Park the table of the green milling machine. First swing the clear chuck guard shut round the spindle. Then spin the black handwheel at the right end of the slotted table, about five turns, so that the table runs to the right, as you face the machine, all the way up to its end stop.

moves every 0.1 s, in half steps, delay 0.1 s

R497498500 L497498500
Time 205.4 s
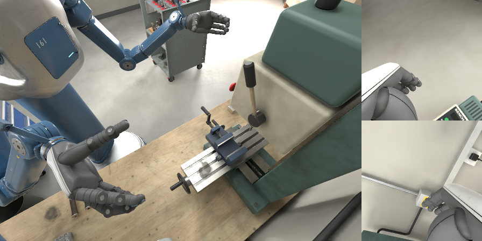C555 R470584283597483519523525406136t521485675i530648677m506649678r482650673l460647646e325666290 L536599459519486403402509480136t521515675i530352677m506351678r482350673l460353646e402672502

Rt510505502i500505498m500501500 L497498500
Rt552537501i502521490m500513498r500506498l500501499
Rt582581481i505540476m500532493r498517494l496506496
Rt571616452i507548465m500549483r495541479l491514490
Rt514622433i506535472m501551472r494541476l485526478
Rt475588447i503517484m501534475r495534475l487524478
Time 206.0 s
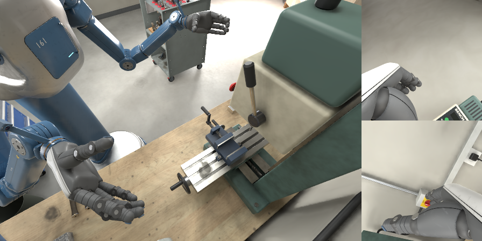C555 R470584283597483519523525406101t605559658i534682659m505682671r480670665l457650644e325666290 L536599458519486403402509480136t521515675i530352677m506351678r482350673l460353646e402672502

Rt474541474i502508492m501513488r498513489l492514486
Rt487511495i499503497m500499501
Rt497487511i491471522m499468522r500483514l499497502
Rt490468518i486420538m499394523r503428528l502468518
Rt473449515i489386529m502359473r508372496l515411510
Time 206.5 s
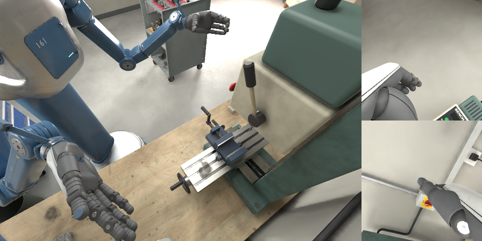C555 R470584283597483519523525406036t584642611i534692651m506706656r476698647l445668629e325666290 L536599458519486403402509480136t521515675i530352677m506351678r482350673l460353646e402672502

Rt450442499i496410510m503390434r510380440l522394467
Rt444442497i502450497m504455436r507432426l517426438
Rt446443495i501483496l511475452
Rt453446490i499494498m500499493l504498483
Rt455445487i499495498r500500496l501500493
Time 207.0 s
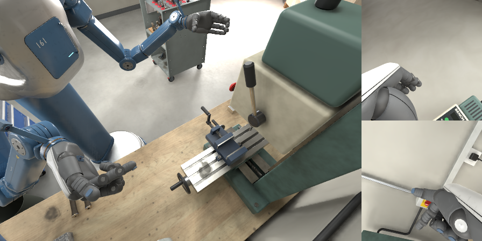C555 R470584283597483519523525406000t580620629i523578680m509562607r486557598l468555591e325666290 L536599459519486403402509480136t521515675i530352677m506351678r482350673l460353646e402672502

Rt456447488i499495498 L506506487507500501500
Rt456446487i498495498r500501498 L521518462517502502500
Rt476442478i497496498 L534530439526504504500
Rt484453493i497502500 L544540424533502505500
R497498500t491481500i495509503 L550544418536502505500
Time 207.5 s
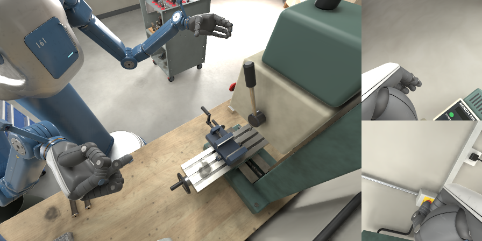C555 R470584283597483519523525406000t546585617i527556672m508562606r486557594l468555584e325666290 L540603451517496402402510483136t521515675i530352677m506351678r482350673l460353646e406670503

Rt491483501 L550544415538502505500
Rt491483500 L550544415538502505500
Rt491482501 L550544415540502507500
L551544414540502507500e572462471
Rt491482503i493518504 L551544414540500507500
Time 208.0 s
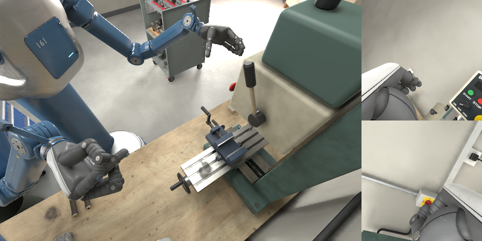C555 R470584283597483519523525406000t546581616i528549669m508562606r486557594l469555584e325666290 L553617430513529405401509490136t521515675i530352677m506351678r482350673l460353646e422662503

Ri493518503 L549546410540500507500
Rt492481503 L549544410540502504500
Rt492480503i491525509 L548542408540502504500
Rt494486502i492517505 L545544409538500505500
Rt497494499i493513503 L542542409538500505500
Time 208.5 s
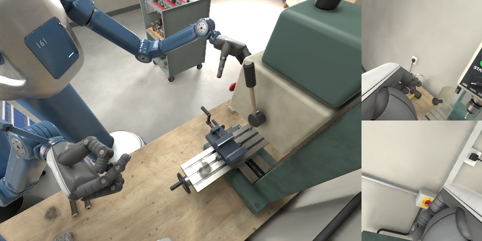C555 R470584283597483519523525406000t539564619i525565671m508562606r486557594l469555584e325666290 L568633405507562422400505496136t521515675i530352677m506351678r482350673l460353646e443648489

Rt497497497i494505501 L540542412536500505500
Rt497499497i495502500 L533534425531500504500
Rt497501498i496498499 L524526438526500502500e543450447
Rt496501498 L514514461516500501500e530462470
R497496506t496501498 Le515480487
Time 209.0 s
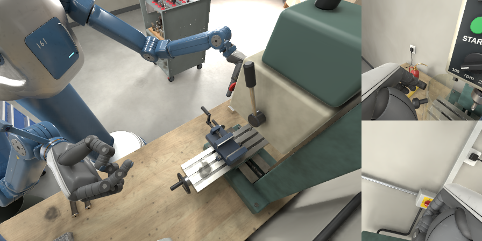C555 R470584282597483519523525406000t535561617i524573673m508562606r486557594l469555584e325666290 L576643387502580440400501498136t521515675i530352677m506351678r482350673l460353646e454637476

L499498501501498499500
hold
Rt499501499 L497498503
R497508500494500503500 L486500504
R494524500489502509500 L468500506499502499500
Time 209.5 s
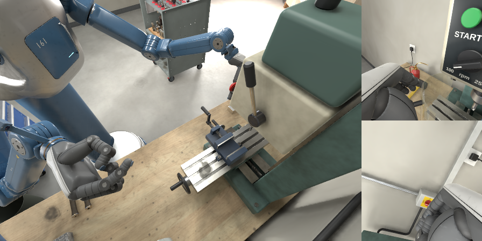C555 R470584283597483519523525406000t531562615i524573673m508562606r486557594l469555584e325666290 L577644386502582443400501498136t521515675i530352677m506351678r482350673l460353646e455635475

R492542500481502515500 L448500507
R490552502475502518500e462482479 L438500506500502497500
R492558500471504520500e461478475 L431502499501504499500
R493562499471504523500e466478478 L429504489500506500500
R494566500470504524500e471480479 L429504477500506500500
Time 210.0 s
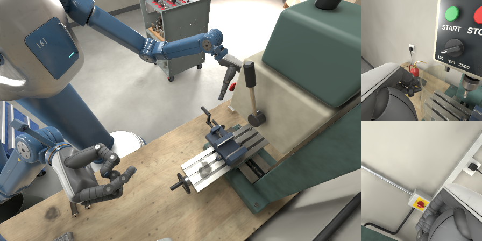C555 R469596282598499519519510402000t530562614i524573673m508562606r486557594l469555584e316663287 L565645386504582443400504499136t521515675i530351677m506351678r482350673l460353646e449643481

R494568500470504524500e475482480 L436504466499506499500
R494566500471504523500e479484481 L443502456
R494566500471504523500e484484485 L448500450500506500500
R496566502470504524500e488486486 L456498447i500501501
R496566502470504524500e492488488 L466498448500504500500e503496481
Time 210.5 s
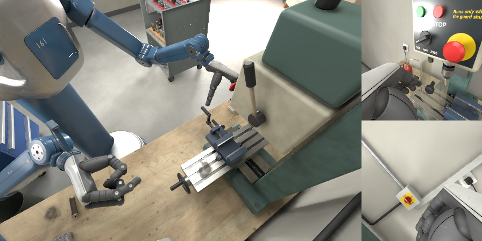C555 R468615281596523512515488402000t530562614i524573673m508562606r486557594l469555584e307658282 L549646376503582443400505502136t521515675i530351677m506351678r482350673l460353646e442650479

R497566503471502523500e495490487 L475498453499504499500e515486498
R497568503471502523500e499492489 L484498461e518482501
R499568501471504523500e502494491 L490498469499504499500
R499568501471504523500e508496494 L493500478
R500570503470504524500e510500495 L494500483i503496499
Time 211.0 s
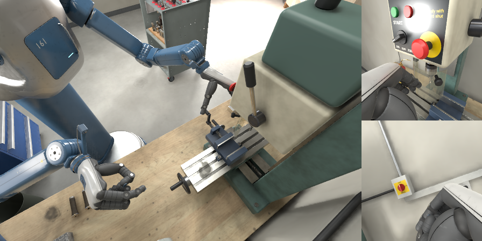C555 R467635280590545500517465408000t530562614i524573673m508562606r486557594l469555584e304655280 L544646365503582443400507504136t521516675i527354678m506351678r482350673l460353646e444648477

R501572501470504524500e513502498 L493500493
R501574499471504523500e514504499 L487498505500504500500i505495499
R501574499471504523500e516506501 L481496518i506496499
R501574501471502523500e520510505 L471492538i506497499
R503572506471502523500e523512507 L465488560i502499500
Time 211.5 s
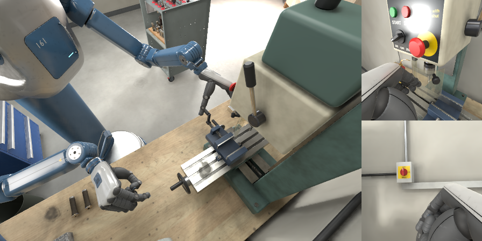C555 R467657278577561480523444420000t530562614i524573673m508562606r486557594l469555584e307656280 L541646365503582443400507504136t521516675i531351677m506351678r482350673l460353646e442650480

R505574507471504523500e527516511 L458484576i499501500
R506576505470504524500e530518514 L454480580i498500500
R509580502470504524500e531520517 L456478579i498500500
R508584500471504523500e533520517 L457478574
R511582499474502523500 L461478567
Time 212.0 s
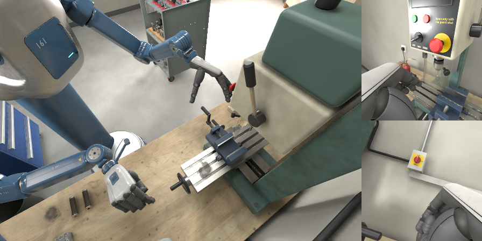C555 R468676278564567462533432435000t530562614i524573673m508562606r486557594l469555584e311660283 L531642382504582442400508504136t521516675i530351677m506351678r482350673l460353646e437653493

R513578501476502521500 L465478560
R513566501478502518500 L471482550
R510552501482502514500 L479486538
R506530500490502508500 L487490523
R501512501e514500499 L492494512
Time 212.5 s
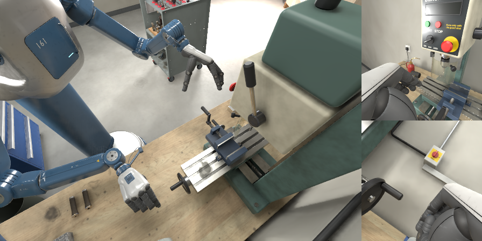C555 R471695276551567446544426449000t530562614i524573673m508562606r486557594l469555584e319665289 L524638395504582442400507504136t521516675i530351677m506351678r482350673l460353646e432654505

Re510498495
hold
hold
hold
hold
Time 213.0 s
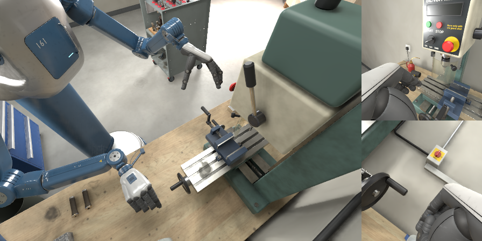C555 R472697276550567445545426450000t530562614i524573673m508562606r486557594l469555584e320665289 L523637397503582442400507505136t521516675i530351677m506351678r482350673l460353646e432653506

R496496502 L496496504
R496494502
R496496502
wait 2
R515498489
R534500477
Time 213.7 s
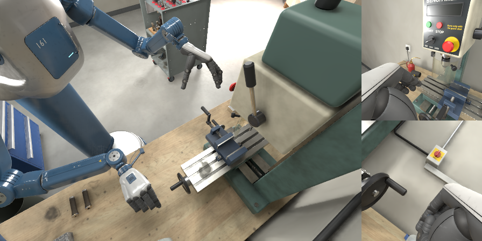C555 R471696276550567445545426450000t530562614i524573673m508562606r486557594l469555584e319665289 L523637397503582442400507505136t521516675i530351677m506351678r482350673l460353646e432653507

R551502468
R558504472
R563502478e562504503
R565500488
R561498504
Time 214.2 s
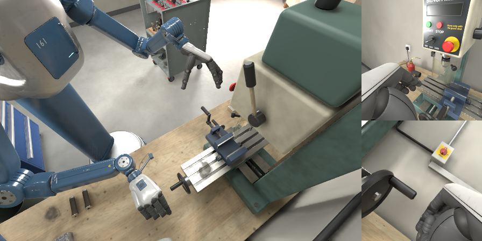C555 R484698270550567445545426450000t530562614i524573673m508562606r486557594l469555584e330666289 L523637397503582443400507505136t521516675i530351677m506351678r482350673l460353646e432653507

R553498521
R545496530
R538496529
R529498521
R522498514 L497498500
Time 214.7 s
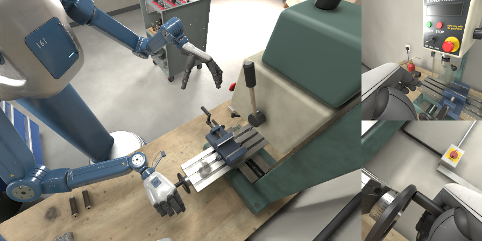C555 R498698273550567445545426450000t530562614i524573673m508562606r486557594l469555584e343668295 L523637397503582442400507505136t521516675i530351677m506351678r482350673l460353646e432653507

R510498509
R503496506
hold
hold
R489498512e501498499
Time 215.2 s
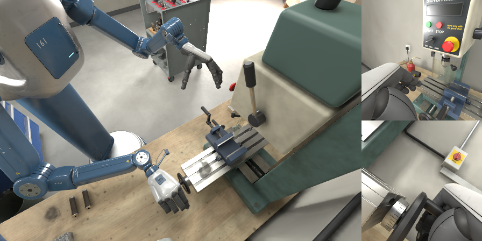C555 R502698275550567445545426450000t530562614i524573673m508562606r486557594l469555584e347669297 L523637397503582442400507505136t521516675i530351677m506351678r482350673l460353646e432653507

R481498526
R476496535
R476498535
R479528529499500501500
R484562523
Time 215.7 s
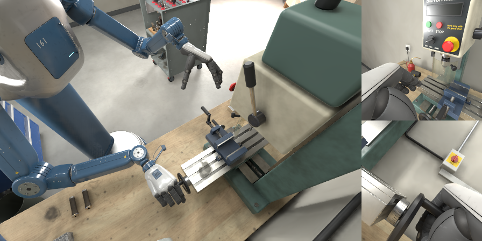C555 R497699282550567445545426450000t530562614i524573673m508562606r486557594l469555584e344670298 L523637397503582442400507505136t521516675i530351677m506351678r482350673l460353646e432653507

R495584506e511510521
R502604489e522506514
R523604454i496496498e538500505
R505506494500500500500i496495497e504500501
R501508499i497492497
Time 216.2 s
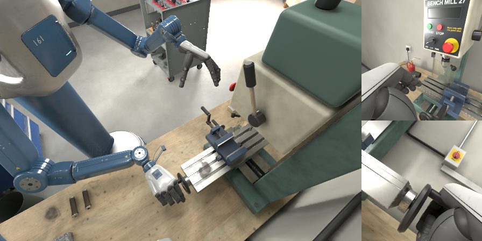C555 R496705284548571449547430447000t530562614i524575674m508562606r486557594l469555584e345671301 L520636399503581442400507505136t521516675i530351677m506351678r482350673l460353646e431653507

Ri497489496
R505506488i498488495
Ri496494497 L490490502
R497512497i496497498 L489492506
R499510499i496497498 L495498506
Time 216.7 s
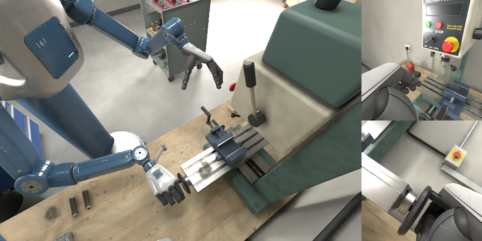C555 R497704284550569447545428448000t530562614i526564670m508562606r486557594l469555584e344671300 L523637396503582442400507505136t521516675i530351677m506351678r482350673l460353646e432653506

R499508499497500497500i498494497 L499500501
R500506497i499492496 L500500497
R498504496i498494497
R497502497i499495498
R497502497
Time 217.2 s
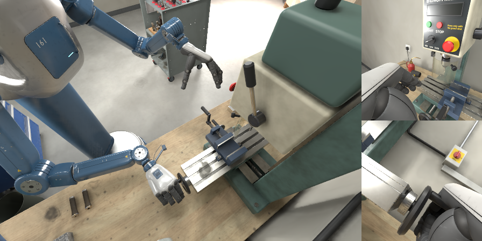C555 R497704284550569447545428448000t530562614i527559668m508562606r486557594l469555584e344671301 L523637397503582442400507505136t521516675i530351677m506351678r482350673l460353646e432653507

R499500499
R499498499
hold
R496498502
R492500506496498499500
R489502509
R488502511494498497500
R488504511
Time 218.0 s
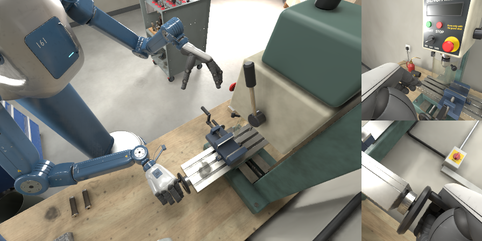C555 R497704284550568446545427449000t530562614i527558667m508562606r486557594l469555584e343671301 L523637397503582442400507505136t521516675i530351677m506351678r482350673l460353646e432653507

R488508511
R489510509497500497500
R489510509
R492510509
R492512509
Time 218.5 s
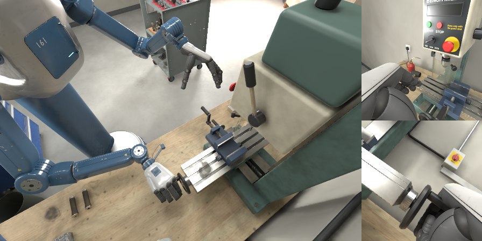C555 R495705286550567445545426450000t530562614i527558667m508562606r486557594l469555584e342672302 L523637397503582442400507505136t521516675i530351677m506351678r482350673l460353646e431653507

R493514507
R493514505 L497498500
R493514505
R493514505i498499499
R494514503
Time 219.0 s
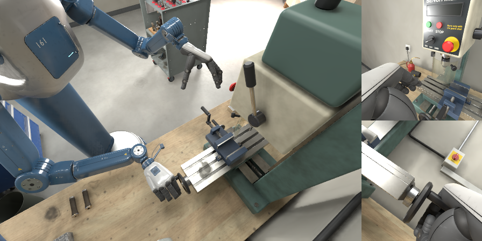C555 R494707288550567445545426450000t530562614i527558667m508562606r486557594l469555584e341672303 L522637397503582442400507505136t521516675i530351677m506351678r482350673l460353646e431653507

R496514502
R496516502
R496516502
R497516500
R499516499
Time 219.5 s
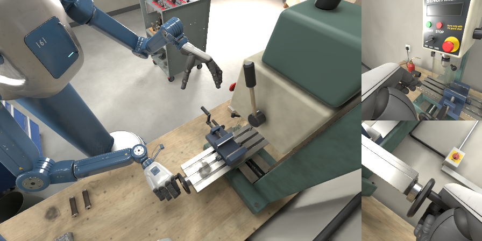C555 R493710289550567445545426450000t530562614i527558667m508562606r486557594l469555584e341673304 L522637397503582442400507505136t521516675i530351677m506351678r482350673l460353646e431653507

R500516497
R498514496
R500514494
R501516493
R502516491e513496495
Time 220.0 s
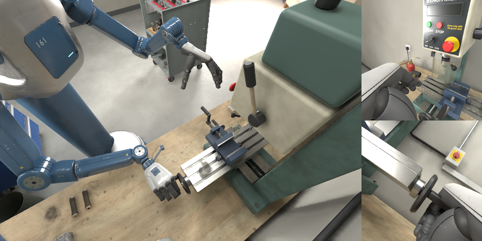C555 R493713289550566445544425451000t530562614i527558667m508562606r486557594l469555584e342673305 L522637397503582442400507505136t521516675i530351677m506351678r482350673l460353646e431653507

R502514491
R504510490
R505510488
R505510486
R505510486i494507503
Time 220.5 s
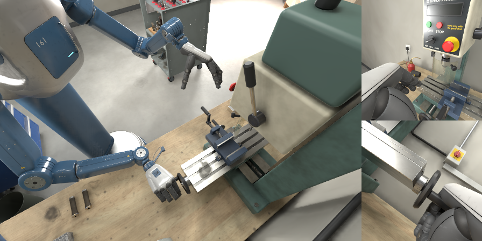C555 R494716287551566444544425451000t530562614i527557667m508562606r486557594l469555584e343673305 L522637397503582442400507505136t521516675i530351677m506351678r482350673l460353646e431653507

R505510488i493511504
R505508488i493511504
R504508487i494507502
R505506486
R505506486i495502500
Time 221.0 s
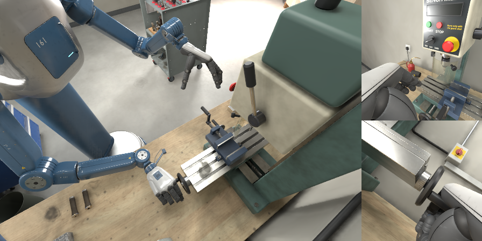C555 R496718285550566444544425451000t530562614i525570672m508562606r486557594l469555584e344673304 L522637397503582442400507505136t521516675i530351677m506351678r482350673l460353646e431653507

R505504486
R504504487
R505504488
R506504487
R506504484
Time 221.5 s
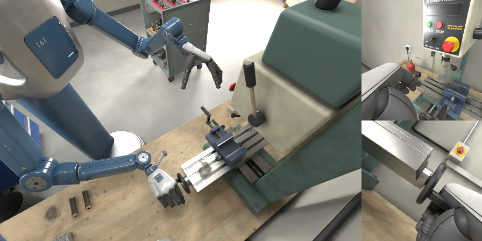C555 R497719283550566445544425451000t530562614i524572673m508562606r486557594l469555584e346672304 L522637397503582442400507505136t521516675i530351677m506351678r482350673l460353646e431653507

R506502484
R506500484
R505500486
R505502486
R505502486
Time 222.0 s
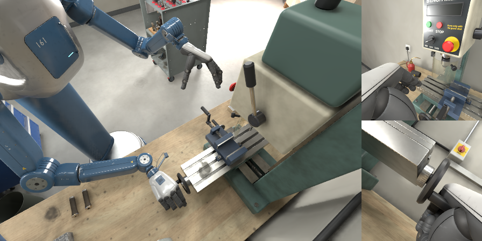C555 R499719280551566445544425451000t530562614i524572673m508562606r486557594l469555584e347672303 L523637397503582442400507505136t521516675i530351677m506351678r482350673l460353646e431653507

R506502484
R506500484
R506500484
R506498484
R505498483
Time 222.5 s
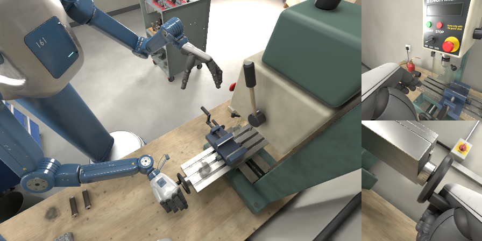C555 R500719278550566445544425451000t530562614i524572673m508562606r486557594l469555584e348671303 L522637397503582442400507505136t521516675i530351677m506351678r482350673l460353646e431653507

R505498483
R506500484
R508498483
R508496483
R506494481
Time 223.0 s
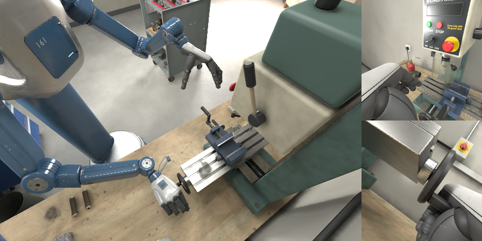C555 R502720275551566444544425451000t530562614i524572673m508562606r486557594l469555584e350671302 L522637397503582442400507505136t521516675i530351677m506351678r482350673l460353646e431653507

R506492481t499501499
R507492480
R507490480
R508490483
R506488484
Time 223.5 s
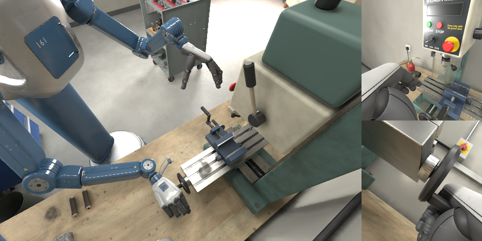C555 R503720272552564443543423453000t529562614i524572673m508562606r486557594l469555584e352670302 L523637397503582442400507505136t521516675i530351677m506351678r482350673l460353646e431653507

Rt501502499
hold
hold
R509496478
R515496468
